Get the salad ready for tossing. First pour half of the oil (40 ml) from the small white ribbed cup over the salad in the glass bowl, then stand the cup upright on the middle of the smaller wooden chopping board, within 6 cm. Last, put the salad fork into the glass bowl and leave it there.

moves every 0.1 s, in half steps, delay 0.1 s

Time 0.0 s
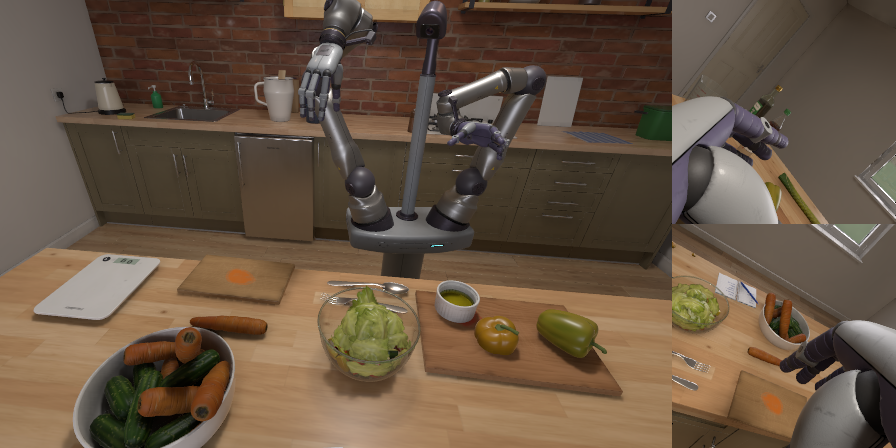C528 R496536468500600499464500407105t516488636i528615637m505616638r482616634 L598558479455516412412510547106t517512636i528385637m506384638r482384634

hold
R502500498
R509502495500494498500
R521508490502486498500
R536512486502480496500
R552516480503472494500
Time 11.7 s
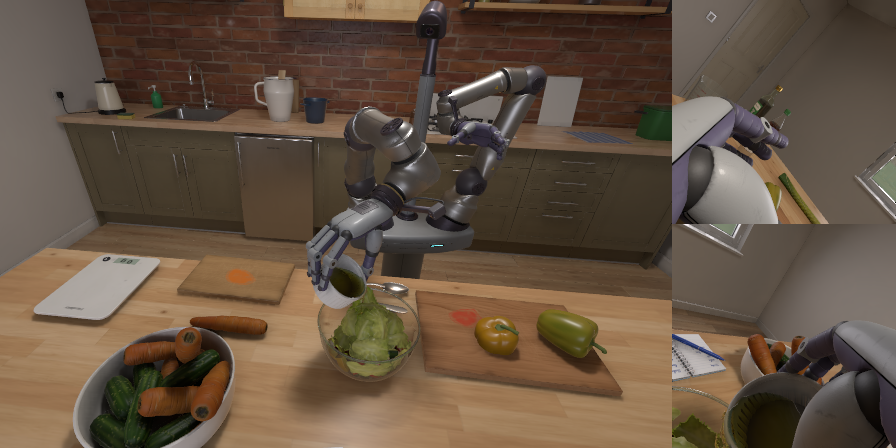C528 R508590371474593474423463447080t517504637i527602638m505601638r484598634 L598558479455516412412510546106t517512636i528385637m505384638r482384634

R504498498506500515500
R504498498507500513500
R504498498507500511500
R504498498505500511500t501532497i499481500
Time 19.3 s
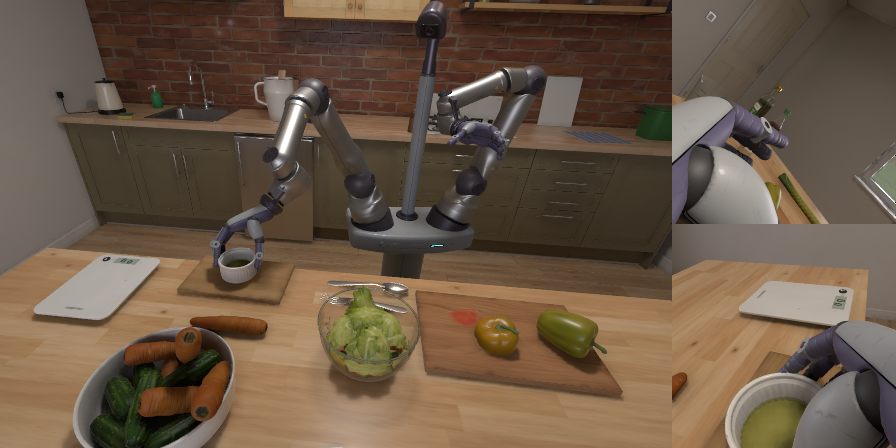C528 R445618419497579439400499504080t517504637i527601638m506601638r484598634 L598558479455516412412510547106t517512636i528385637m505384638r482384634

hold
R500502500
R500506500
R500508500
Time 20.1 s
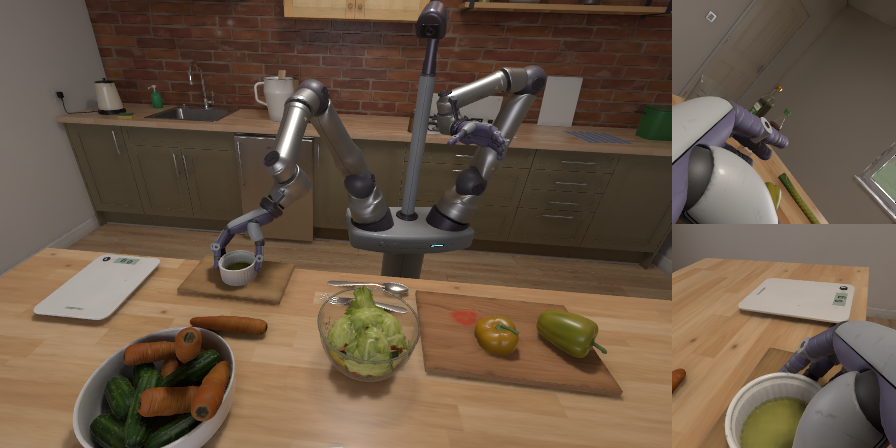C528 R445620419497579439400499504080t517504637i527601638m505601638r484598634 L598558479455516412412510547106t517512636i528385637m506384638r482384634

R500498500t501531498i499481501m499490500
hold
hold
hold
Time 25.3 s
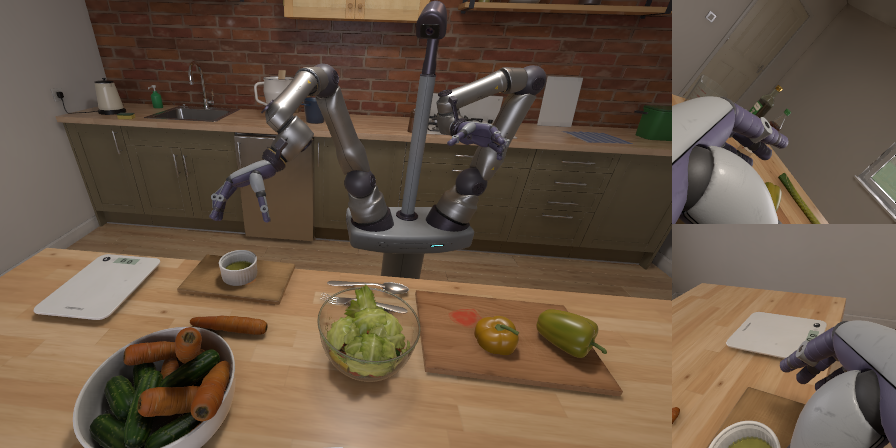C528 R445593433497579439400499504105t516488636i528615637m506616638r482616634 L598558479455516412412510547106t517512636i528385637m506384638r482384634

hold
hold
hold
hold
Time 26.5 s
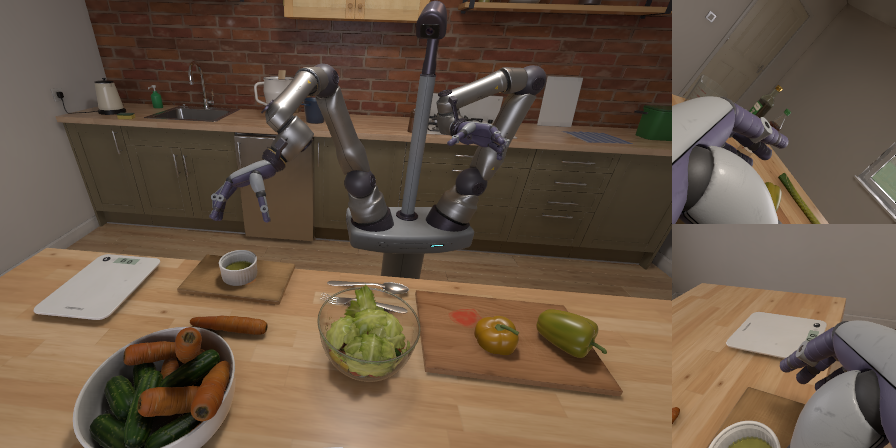C528 R445593433497579439400499504105t516488636i528615637m505616638r482616634 L598558479455516412412510547106t517512636i528385637m505384638r482384634

hold
hold
hold
hold
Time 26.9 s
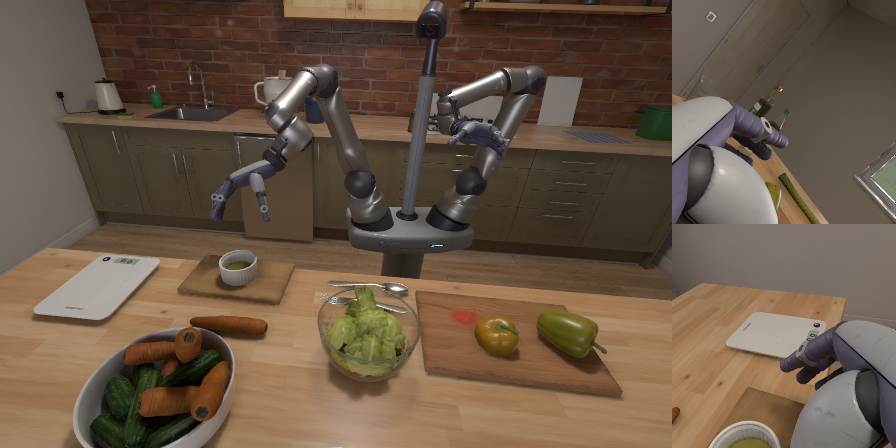C528 R445593433497579439400499504105t516488636i528615637m506616638r482616634 L598558479455516412412510547106t517512636i528385637m506384638r482384634

hold
hold
hold
hold
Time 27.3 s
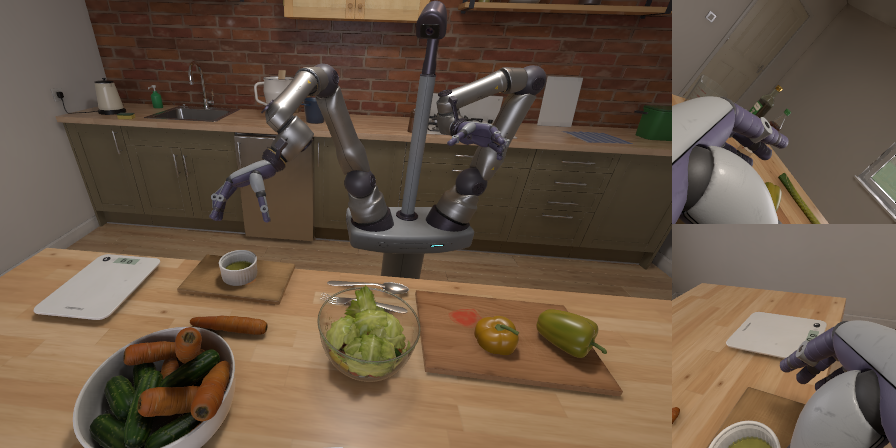C528 R445593433497579439400499504105t516488636i528615637m506616638r482616634 L598558479455516412412510547106t517512636i528385637m505384638r482384634

hold
hold
hold
hold
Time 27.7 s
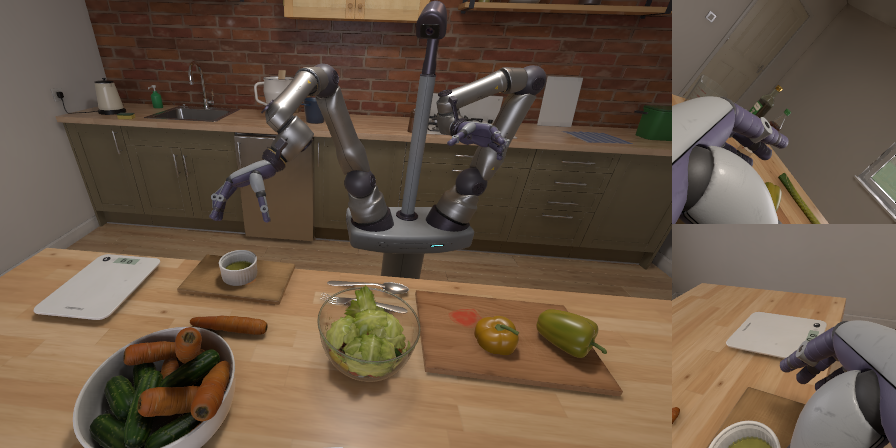C528 R445593433497579439400499504105t516488636i528615637m506616638r482616634 L598558479455516412412510547106t517512636i528385637m506384638r482384634

hold
hold
hold
hold
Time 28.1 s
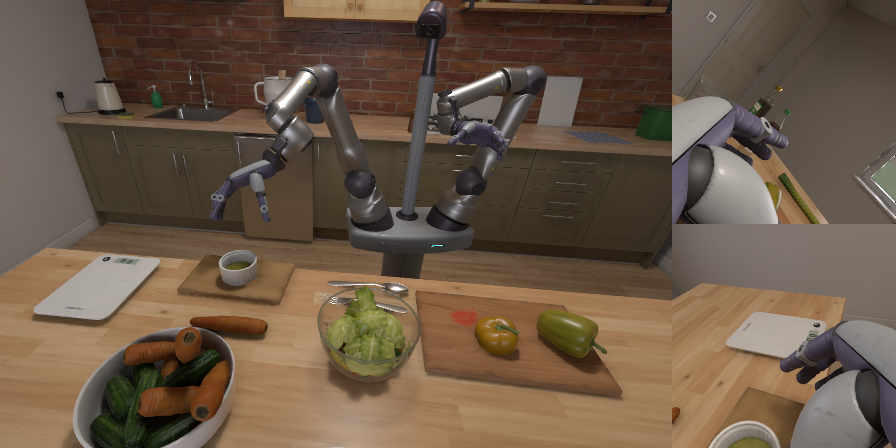C528 R445593433497579439400499504105t516488636i528615637m505616638r482616634 L598558479455516412412510547106t517512636i528385637m505384638r482384634

hold
hold
hold
hold
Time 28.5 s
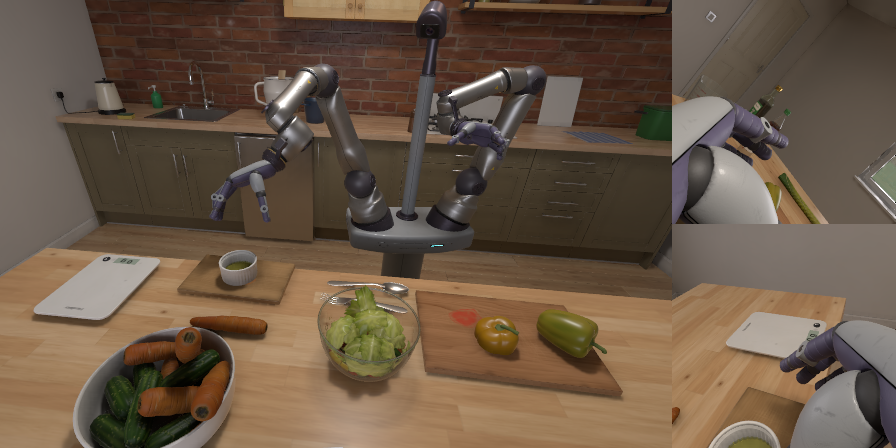C528 R445593433497579439400499504105t516488636i528615637m506616638r482616634 L598558479455516412412510547106t517512636i528385637m506384638r482384634

hold
hold
hold
hold
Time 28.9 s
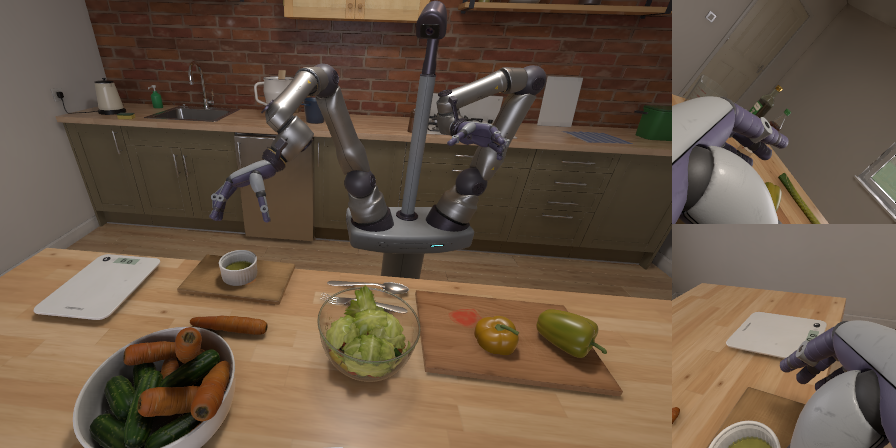C528 R445593433497579439400499504105t516488636i528615637m506616638r482616634 L598558479455516412412510547106t517512636i528385637m505384638r482384634

hold
hold
hold
hold
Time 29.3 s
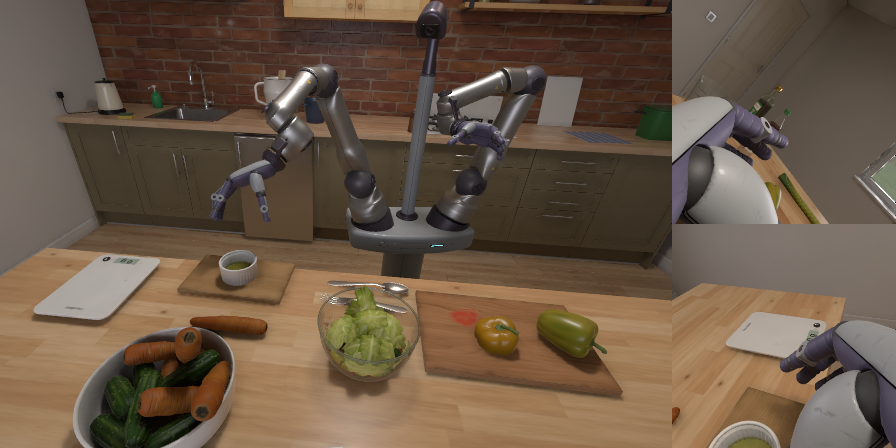C528 R445593433497579439400499504105t516488636i528615637m505616638r482616634 L598558479455516412412510547106t517512636i528385637m505384638r482384634

hold
hold
hold
hold
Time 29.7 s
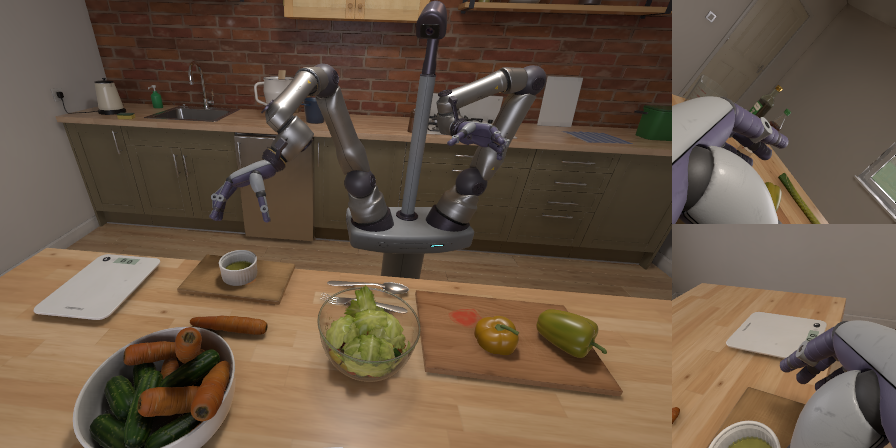C528 R445593433497579439400499504105t516488636i528615637m505616638r482616634 L598558479455516412412510547106t517512636i528385637m505384638r482384634

hold
hold
hold
hold
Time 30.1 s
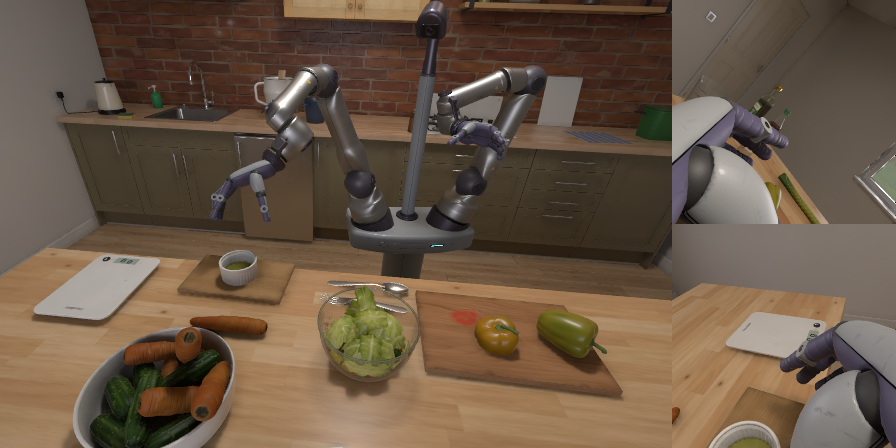C528 R445593433497579439400499504105t516488636i528615637m505616638r482616634 L598558479455516412412510547106t517512636i528385637m505384638r482384634

hold
hold
hold
hold
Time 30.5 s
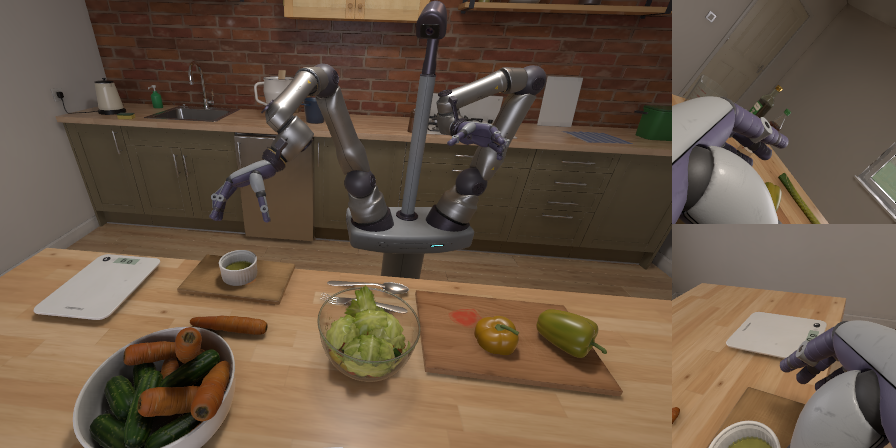C528 R445593433497579439400499504105t516488636i528615637m505616638r482616634 L598558479455516412412510547106t517512636i528385637m505384638r482384634

hold
hold
hold
hold
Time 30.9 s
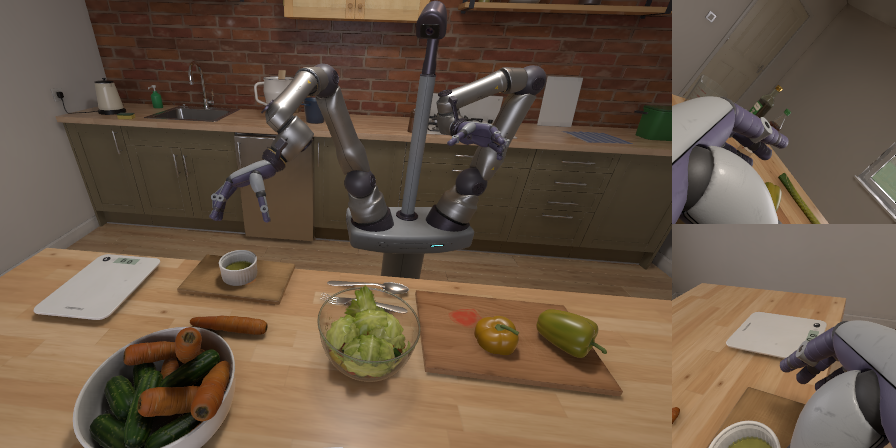C528 R445593433497579439400499504105t516488636i528615637m505616638r482616634 L598558479455516412412510547106t517512636i528385637m506384638r482384634

hold
Rr501488502
Rr504459498
Rr506431478
